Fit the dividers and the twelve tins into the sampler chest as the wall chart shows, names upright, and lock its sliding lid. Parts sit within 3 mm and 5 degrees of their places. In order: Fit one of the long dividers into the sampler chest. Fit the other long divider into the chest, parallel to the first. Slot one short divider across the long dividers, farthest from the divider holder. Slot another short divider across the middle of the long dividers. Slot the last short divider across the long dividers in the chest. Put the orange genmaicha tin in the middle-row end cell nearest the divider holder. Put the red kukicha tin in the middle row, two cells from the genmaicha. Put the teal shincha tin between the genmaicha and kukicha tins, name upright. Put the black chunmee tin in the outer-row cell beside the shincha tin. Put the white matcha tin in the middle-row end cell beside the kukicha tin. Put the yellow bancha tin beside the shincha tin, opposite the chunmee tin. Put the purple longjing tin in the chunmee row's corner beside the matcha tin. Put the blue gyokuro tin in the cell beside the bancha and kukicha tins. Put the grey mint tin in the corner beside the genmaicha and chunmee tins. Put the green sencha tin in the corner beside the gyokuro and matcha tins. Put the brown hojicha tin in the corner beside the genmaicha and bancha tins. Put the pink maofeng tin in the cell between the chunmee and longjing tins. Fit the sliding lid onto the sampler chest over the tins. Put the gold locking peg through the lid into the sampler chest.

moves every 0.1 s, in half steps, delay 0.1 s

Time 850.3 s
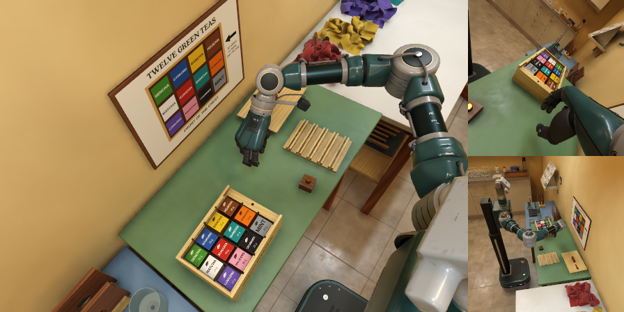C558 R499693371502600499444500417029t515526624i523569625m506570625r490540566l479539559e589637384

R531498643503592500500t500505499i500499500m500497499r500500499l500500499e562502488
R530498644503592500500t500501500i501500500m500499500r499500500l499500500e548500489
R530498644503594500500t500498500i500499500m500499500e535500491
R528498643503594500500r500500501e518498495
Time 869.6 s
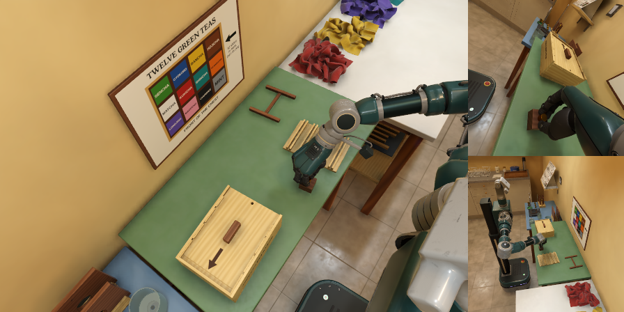C558 R534712357500600500419500442008t514533625i525557626m506556625r490540562l479539556e630643369

R501496496r500501498l500501498
R501484496
R500456497
R500420497
R491394492t502508498r500501499
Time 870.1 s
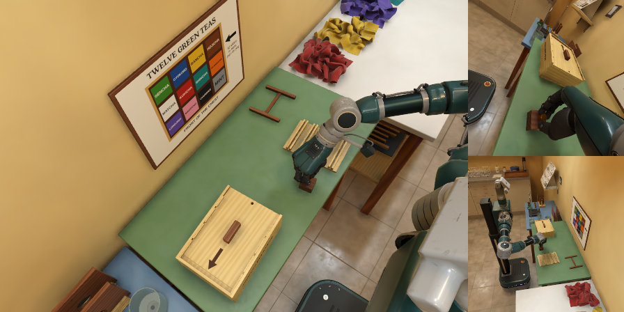C558 R534708357500600500419500442008t514533625i525556626m506556625r490541560l479540554e631643368

R475384483
R449398468500500500500
R417426452
R389458441e387450557
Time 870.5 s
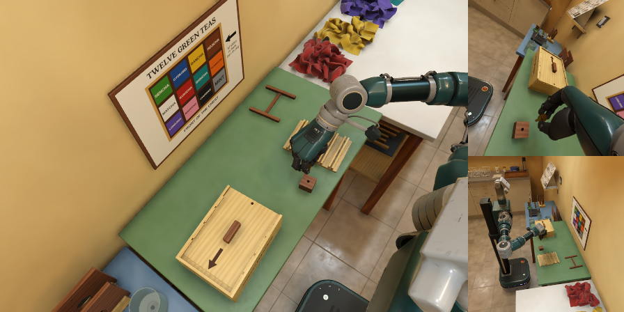C558 R529687354500600500419500442008t514533625i525556626m506556625r490541559l479540554e627641370

R373482432e363438555
R376496432
R387506437
R415518451
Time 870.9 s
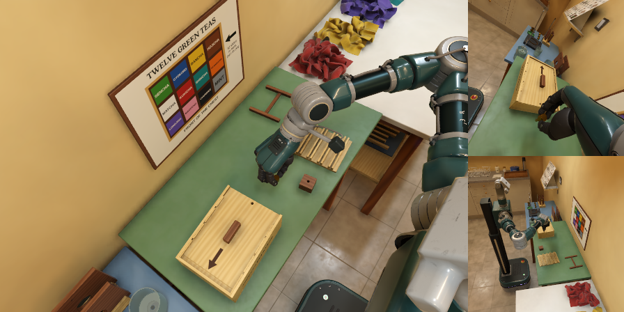C558 R505682342501600501419501442008t514533625i525556626m506556625r490541559l479540554e601630381

R447540469
R474548485
R491540495
R498522496
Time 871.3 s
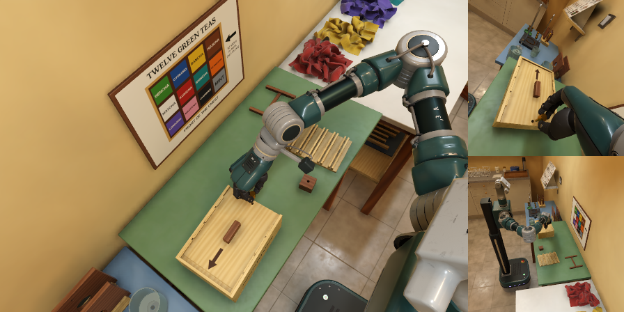C558 R493688335501600500419501442008t514533625i525556626m506556625r490542559l479540554e585628383

hold
R500502497
R501500499t503508498
hold
